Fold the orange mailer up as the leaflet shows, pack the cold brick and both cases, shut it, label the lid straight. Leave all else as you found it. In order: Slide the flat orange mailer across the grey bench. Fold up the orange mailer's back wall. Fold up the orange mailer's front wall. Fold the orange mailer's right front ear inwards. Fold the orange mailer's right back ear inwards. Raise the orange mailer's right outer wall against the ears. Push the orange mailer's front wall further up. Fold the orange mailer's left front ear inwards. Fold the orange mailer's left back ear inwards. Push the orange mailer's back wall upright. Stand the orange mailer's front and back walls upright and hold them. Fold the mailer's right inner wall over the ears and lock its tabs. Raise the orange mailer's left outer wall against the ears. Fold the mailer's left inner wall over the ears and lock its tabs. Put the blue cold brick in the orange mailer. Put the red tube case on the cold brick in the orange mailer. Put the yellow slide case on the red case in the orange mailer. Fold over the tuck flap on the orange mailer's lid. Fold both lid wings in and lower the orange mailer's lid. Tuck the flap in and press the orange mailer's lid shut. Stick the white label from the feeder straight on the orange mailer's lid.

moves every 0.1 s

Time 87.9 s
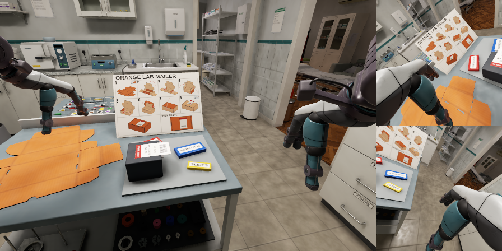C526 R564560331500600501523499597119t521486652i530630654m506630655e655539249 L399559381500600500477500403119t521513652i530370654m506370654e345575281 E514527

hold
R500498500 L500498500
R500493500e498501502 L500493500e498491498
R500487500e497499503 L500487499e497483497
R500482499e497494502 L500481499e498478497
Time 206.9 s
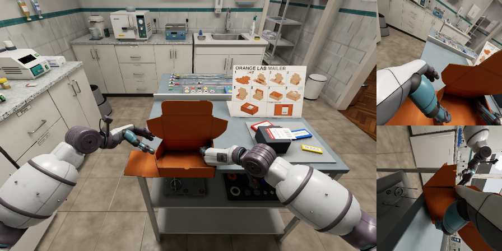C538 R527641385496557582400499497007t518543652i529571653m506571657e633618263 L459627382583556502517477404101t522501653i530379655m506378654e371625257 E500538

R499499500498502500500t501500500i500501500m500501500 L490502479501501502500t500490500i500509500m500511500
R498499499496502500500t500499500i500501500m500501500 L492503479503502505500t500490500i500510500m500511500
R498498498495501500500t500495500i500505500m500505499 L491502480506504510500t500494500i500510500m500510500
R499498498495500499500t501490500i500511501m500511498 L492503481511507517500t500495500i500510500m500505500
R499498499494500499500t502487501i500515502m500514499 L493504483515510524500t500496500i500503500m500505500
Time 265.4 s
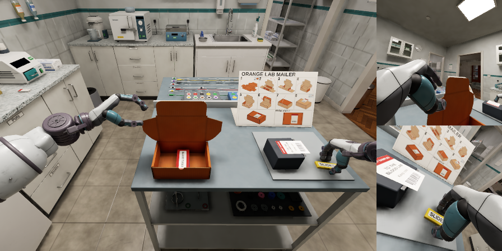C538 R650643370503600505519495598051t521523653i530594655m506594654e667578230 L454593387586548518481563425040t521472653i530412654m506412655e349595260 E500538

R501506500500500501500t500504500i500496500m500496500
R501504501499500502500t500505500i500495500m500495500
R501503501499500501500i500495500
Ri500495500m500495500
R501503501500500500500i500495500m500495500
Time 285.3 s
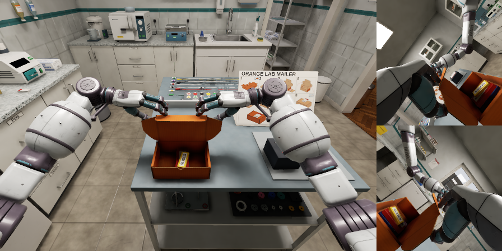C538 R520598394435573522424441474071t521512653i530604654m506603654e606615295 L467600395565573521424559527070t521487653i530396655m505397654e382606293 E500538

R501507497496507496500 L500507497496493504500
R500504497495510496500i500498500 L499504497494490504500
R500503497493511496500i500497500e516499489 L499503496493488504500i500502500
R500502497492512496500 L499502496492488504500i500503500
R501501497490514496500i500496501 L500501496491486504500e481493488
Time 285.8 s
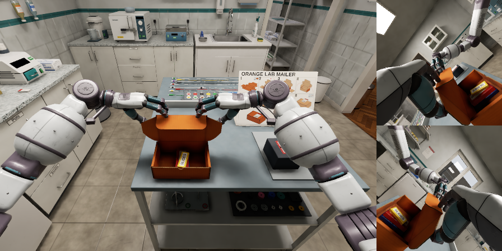C538 R521600393444579524417444493072t521512653i530606654m506603654e612615291 L466601393556580523417556507071t520487653i530394654m505397654e376606289 E500538

R500502496490515497500 L500501497490486503500i500504500e481492488
R499502497493510498500i499494501 L500502497493490502500t502500500i500505500
Rt502503500i499497500m500499500
Rt502506500i500495500m500498500 Lt503500500i500506500
Rt502508500 L500503502
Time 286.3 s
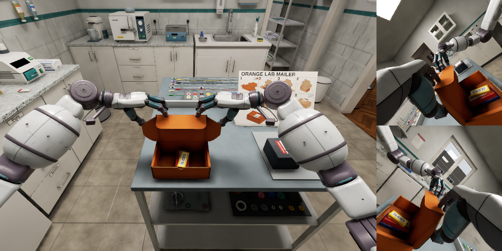C538 R522599391449583523416446509070t520513653i530606655m506602654e616614288 L466601392551583523416554491072t520488653i530394654m505397654e371604285 E500538

Rt502508500i500493500m500498500 Li500507500
R499503501498502499500t501504500i499494500m500499500 L500503500498499501500t504499500
R498503498493507500500t501501500m499500500 L501503497493494500500t504499501
R497503494487512500500t502499500i499495500m500501500 L502503494487488499500i499508501
R496503492484514502500i499496500 L502503491484486498500
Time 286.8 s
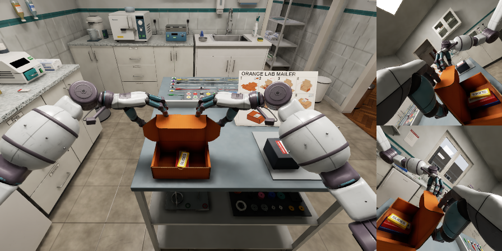C538 R521599390450584520418446521066t518517653i530606655m506601654e618614287 L467601390550584519418554479071t520488653i530395655m505397654e369603283 E500538

R496504493484514504500t503498500m500501500 L503504492484486497500i499508500
R496505494485513506500m500501500 L504504494485487494500t502498500i500504500m500501500
R495504495487513508500 L505505495486488491500t501493499i500505499m500502500
R494505495489512511500t503499500 L505505494489489489500i500503500
R493505492493510513500i500498500 L506505492493490487500t501496500
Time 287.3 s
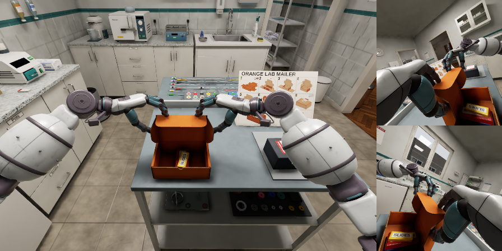C538 R519599386441580512434444551068t519515653i530604655m506602654e620618280 L469601386559580511434556450066t520484653i530397655m505398654e364604276 E500538

R495507487499506513500t503501500m500498500 L504507487499493487500t502496500i500504500m500503500
R497508483505503513500 L503508482505497487500i500504500e501526468
R499511478512500513500m500499500 L500511478512501487500t502498500i500502500
R501513476515498512500 L498513477515502488500t502500500
R501510483511498507500 L498510484510502493500t501501500i499500500
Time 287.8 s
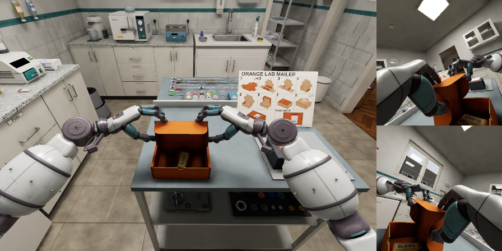C538 R518603377425562523451425545067t520515653i530603655m506601654e616634261 L470604377575562522451575456061t520481653i531399655m505401654e367621259 E500538

L499504494504501497500t501502500
Rt501498500m500502500 Lm500499500
L501503501t500501500
R500503498501499501500t501501500m500499500 L501503499501501500500i500501500
R500510489508496502500 L500509491506503499500i500501500
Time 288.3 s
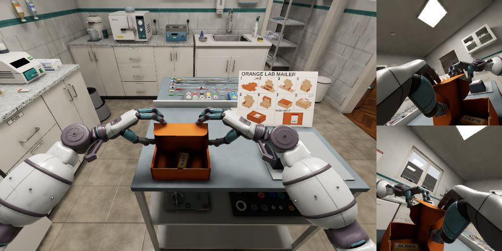C538 R518604375424559525453422540069t521514653i530604655m506602654e614636259 L469605376577559524452578460064t521484653i530398655m505400654e370624257 E500538

R499517479515493503500 L499516483512506498500t500501500
R498522476517491503500 L499519479515508497500i500501500
R498522479516491502500 L499518482515508497500e522524485
R499521484515491501500 L500517486514508498500e518517491
R499519488514491500500 L500516489512507499500
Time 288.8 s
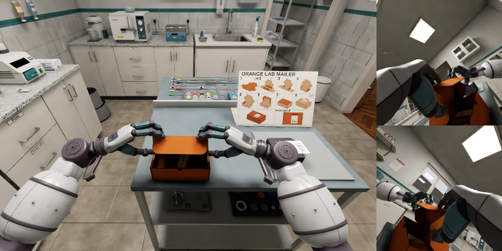C538 R518612365418548529452413510068t521515653i530605655m506602654e603646249 L469613366582549528452587487066t520486653i530398655m505400654e380636249 E500538

R500518490512491500500 L500515491511507500500
R502514492509493499500 L500515492510507501500
R508504495504496500500 L501515493510507501500
R515492497498500502500 L501514494509507501500
R521483500492504504500t500498500m500502500 L501510496506505501500
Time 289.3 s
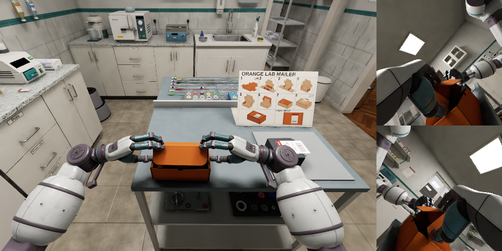C538 R521616361415544528453412495066t522515653i530603655m506601654e601648247 L469620362585545527452587509066t520485653i530397655m505400654e386640248 E500538

R523476502487507506500 Li500501500
R521473505483510507500e520493488
R516475507481512507500
R505478503478514505500
R493481496476516504500
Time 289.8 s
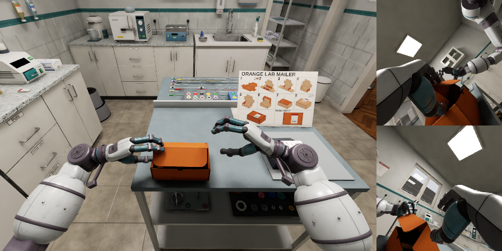C538 R530604364415543529464411526069t521514653i530603655m506603654e612643242 L469621362585545526451586512064t520482653i530397655m505399654e386640249 E500538

R486486492480514502500
R484491491485511501500
R484494491487509501500e532475499
R484494490488508501500e515487500
R482493490487508500500e489509499
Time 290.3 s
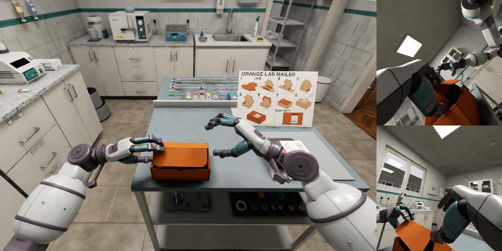C538 R522598359420552531476426563069t521514653i530603655m506603654e630631239 L469621362586545526451586512064t520482653i530397655m505399654e386640249 E500538

R480493490484510500500e463529500
R479493490483511500500e451535503
R479493490482512499500e448532508
R476494492480513499500e446526518
R475496496479514500500e445520526
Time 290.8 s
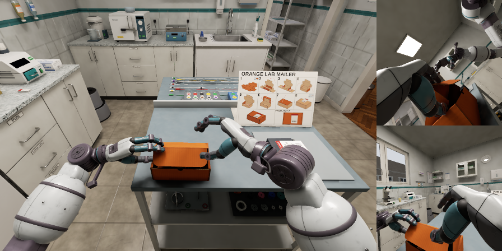C538 R511595354426562528491450586069t521514653i530603655m506603654e606647242 L469621362586545526451586512064t520482653i530397655m505399654e386640249 E500538

R478504504484510500500e457513525
R484511513490506499500e472506518
R490519517495503499500
R492522516498501499500
R491526511498500499500
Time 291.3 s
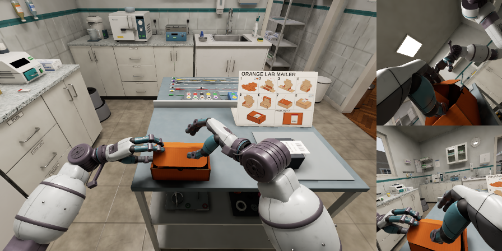C538 R503602359429567524501467594069t521514653i530603655m506603654e592651249 L469621362586545526451586512064t520482653i530397655m505399654e386640249 E500538

R490525505
R494517501499500500500
hold
R500501500
hold
hold
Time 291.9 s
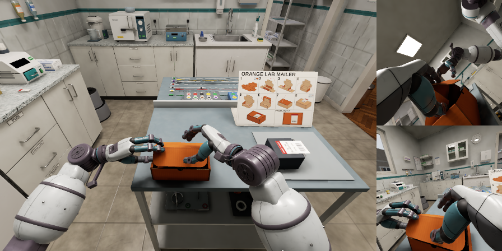C538 R500609360430567523501468595069t521514653i530603655m506603654e590652247 L469621362586545526451586512064t520482653i530397655m505399654e386640249 E500538

hold
R500500500501500500500t500504500i500497500m500497500 L490491500495498498500
R500501500t500507500i500493500m500494500 L479481501490495495500
R500502499502501500500t500510500i500491500m500491500 L474474503487493494500e482491489
R499502499t500504500i500495500m500490500 L476474505486493494500t501503500i500499500m501497500e480490490
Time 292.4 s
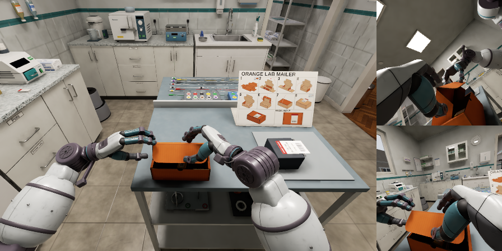C538 R500610360430567525501467594054t522521653i530595655m506596654e590653245 L461613363586544526456590495065t521484653i530398655m505399654e382638246 E500538

R499501499501501500500t500503500i500495500m500495500 L480473509485492496500
Rt500502500i500495500m500501500 L485477514485491499500m500498500
Rt500503500 L491480521488494507500
Rt500504500 L496484527491497516500
R500501501t500504500i500497500m500497500 L501487532495501524500e480459547
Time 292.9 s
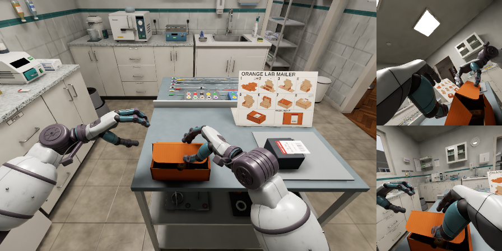C538 R500610360430567526502466594048t522524653i530590655m506596655e589653245 L455602373577560523446580472069t521487653i530397655m506397654e368624252 E500538

Rt500514498i500490498m500493499 L504492535497503528500e501470557
Rt501523495i499484496m500490498 L507494536497504530500e518478562
Rt501516496i499490497m500492498 L510495535498505530500e526480563
Rt500506499i500495500m500493499 L515498531499505528500e525475558
Rt499497502i500500501m500496500 L522505527499505526500e521472551
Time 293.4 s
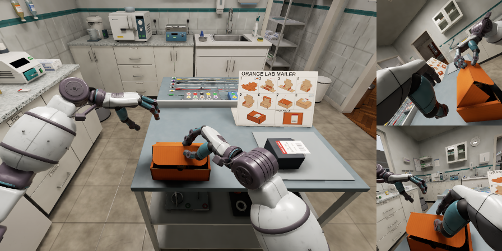C538 R500610360430567526502466594020t523542650i530577652m506587654e589653244 L459602390539591514412541476070t521487653i530397655m506397654e375611283 E500538

Rt498492503i500503502m500498501 L530510522501506522500
Ri500504501 L539518518502507519500
Rt499494501i500504501 L543522516502507517500
Rt499495501m500500499 L543523515502506516500
Ri500502501 L538526512502506513500
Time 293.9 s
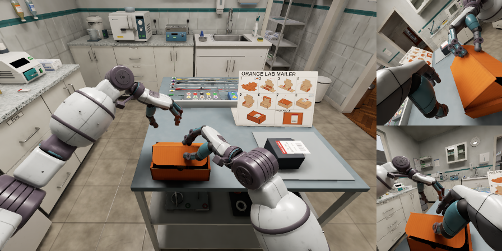C538 R500610360430567526502466594031t522532653i529581654m506587654e589653244 L478613399509599513401510488070t521487653i530397655m506397654e391602303 E500538

R500501500501500500500t500499500i500499500m500498500 L530529508502505510500
R500503502505500500500 L518534502502503506500
R500505504509500500500 L509536498501501503500
R499508506510500500500t499500500 L503535494
R499508508508500500500 L501530492
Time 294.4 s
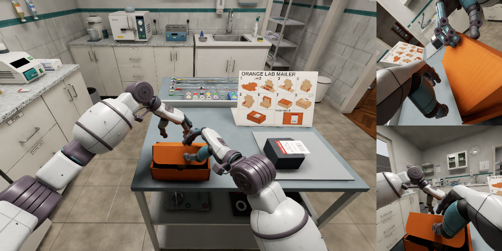C538 R500612362430564533502455590031t522531653i529580654m506585654e590654241 L485631399501599514400502492070t521487653i530397655m506397654e398605305 E500538

R500508510i500501500 L500521490
R501508511500500500500 L499512489
R501509512496500500500t499497500i500508500m500503500 L499505492
R500509512494501500500t498494500i500509500m500506500
R500506509t498494500m500507500 Lt501501501
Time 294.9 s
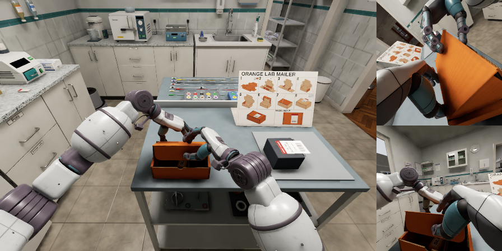C538 R500615367430565531502459591043t522525653i529588654m506589654e590653243 L484635396501599515400503492070t520487653i529397655m506397654e396609301 E500538

R500503504499500500500t498497500m500503500
Lt502501501
Rt498501500m500499500
Rt498502500m500499500
R500501501
R500506500503500500500t498503500 Lt503499500
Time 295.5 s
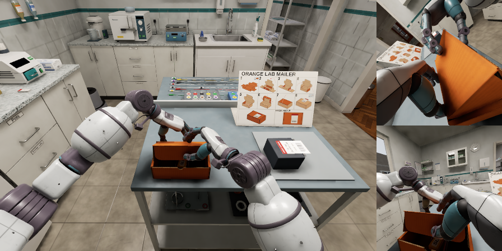C538 R500616368430565530502459591047t522523653i529590654m506591654e590653244 L484635396501599515400503492071t520488654i529397655m506397654e396609301 E500538

R500511499507499500500t497504499 Li501501500
R500512497509499500500
R500511496508499500500 Li502501500
R499512496507500500500t498503500m500498500 Lt502499499
R500511495506500500500
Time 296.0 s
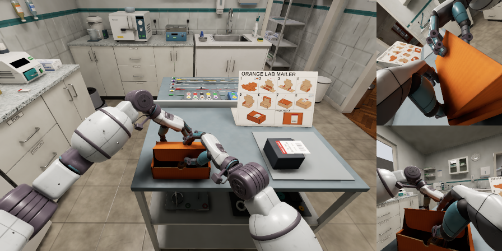C538 R500620366430560538501448585046t521525653i529590654m506592654e592654236 L484635396501599515400503492070t521487653i530397655m506397654e396609301 E500538

R500510494505500500500m499497500 Li501500500
R500507495504500501500t499504500m499496500 Lt502500500
R499505497
Rm500493499 L500501500
Lt501500501
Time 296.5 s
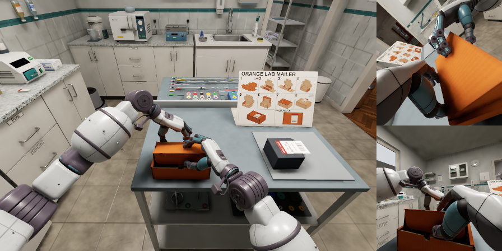C538 R501622364430557542501442582046t520525654i529590654m506594655e593654231 L484635396502599514400503492070t522487653i530397655m506397654e396609301 E500538

Rt500503499m500492498
R499502500498499500500t500501499i500502500m500493498 Lt500500501
R500502499494499500500t501497499i500506500m500497498
R500501499489499500500t501493500i500509501m500501499
R500500499487500499500t501489500i500510501m500506499 Li499500500
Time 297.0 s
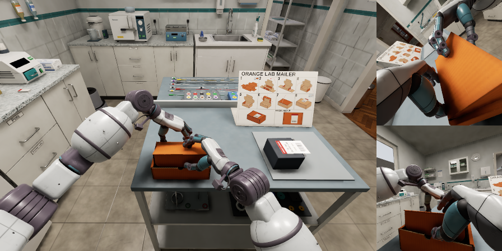C538 R501622364429561535500450587058t521518653i530598655m506597654e593654233 L484635396501599514400503492070t522488654i530397655m506397654e396609301 E500538

R500500499487500499500t501487500i500510500m499509499
R500500498487500499500t501486499i500509499m499511499 Lt500499499
R500500498488500498500t500492500i500506500m499509500
R499501497490501497500t500499500m500506500 Lt499500499
R499501497491501496500
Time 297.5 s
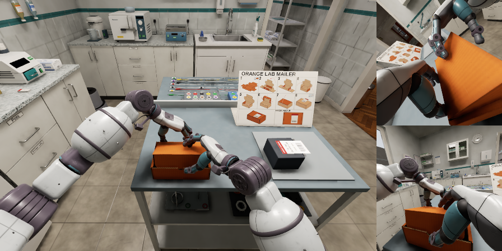C538 R501623362432569523500468595085t521506653i530608655m506613654e591653240 L484635395501599514400502492070t521487653i529397655m506397654e396609301 E500538

R498503496492501495500m500499500 Li501500500
R498505497493501494500m499496501
R498507496494501494500m499494501
R498508496494501494500m498492501
R497509496495502494500t500501500m498491500
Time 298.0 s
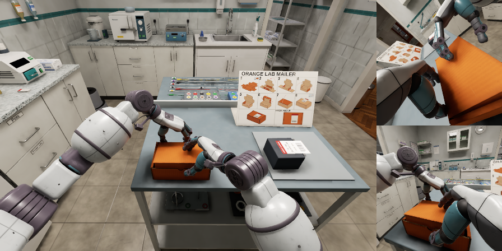C538 R500625360439578517500478598083t521507653i530608655m506612655e590653245 L484635395501599514400503492070t521487653i530397655m506397654e396609301 E500538

R498509496496502494500m498491500
R498509496496501494500m499493500
R498509497496501494500m499493500
R499507498 Li499500500
R499506499497500498500
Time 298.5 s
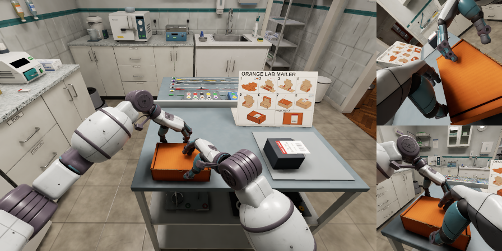C538 R500628358447583516500481598081t522508653i530608655m506610654e588653248 L484635396501599515400503492070t521487653i530397655m506397654e396609301 E500538

hold
hold
R500506499498500500500m498492500
hold
R500503500t500503500m499495500 Lt500497500i500502500m500502500
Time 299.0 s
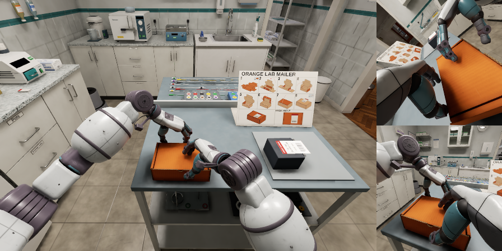C538 R500628358447583516500481598081t522508653i530608655m506610654e588652248 L484635395501599515400503492070t521487653i529397655m506397654e396609301 E500538

R503491499498499500500t500506500i500496500m499494500 Lt500494500i500505500m500505500
R510476498499498500500t500509500i500493499m499491500 L500498501t500491500i500508500m500508500
R524470500503496501500t500511500i500490499m500491500 L499486502t500489500i500510500m500510500
R537475503507494501500t500511500i500490500m500490500 L499474503t500489500i500511500m500511500
R550482506510491502500t500510500i500489500m500489500 L499467504t500491500i500511500m500511500
